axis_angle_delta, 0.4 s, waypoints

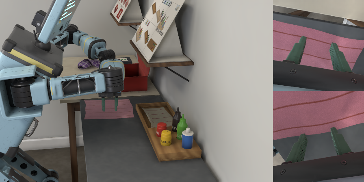R 427 86 50, -1 1 -100, 100 -5 -1, 50. L 436 307 50, -1 1 -100, 100 -6 -1, 50. Base. Camera 259 -1633 798, 16 92 -35, 99 -17 1

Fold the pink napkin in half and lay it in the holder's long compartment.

right position: -0.1 0.0 -3.9; rotation: 0.76 -0.63 0.17 0.2
left position: -0.1 -0.1 -3.9; rotation: -0.53 -0.80 0.29 0.2
